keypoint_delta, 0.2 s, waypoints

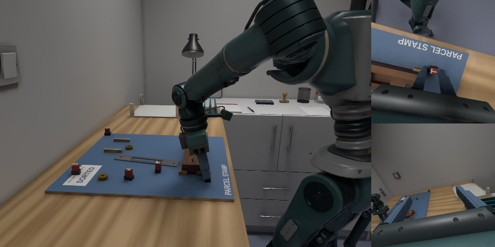R 295 45 1153, -100 7 -1, -1 4 100, 110. L 56 326 659, 24 97 -1, -4 0 -100, 30. Base. Camera 363, 0 29 96, 100 -1 0

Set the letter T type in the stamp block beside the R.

R500500500 L500501500501499518500499481 B500500499
